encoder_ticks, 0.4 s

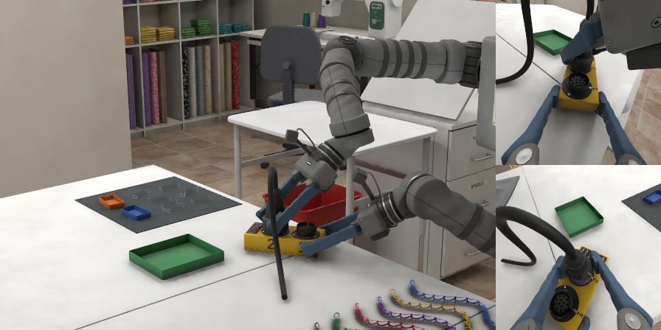R joints 98 13 -113 86 -153 77 73, 721 -28 68, 73 -6 -68, -8 -100 1, 50. L joints 28 18 -29 105 -163 69 -22, 643 23 24, 66 -57 -49, -66 -75 0, 74. Camera 1391 1411 661, -38 -88 -29, -92 40 -1
3165,2200,767,3031,309,2926,2876,50,2364,2249,1713,3247,192,2828,1793,74

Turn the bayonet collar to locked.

3165,2199,767,3030,309,2927,2875,41,2365,2249,1713,3247,192,2829,1793,65
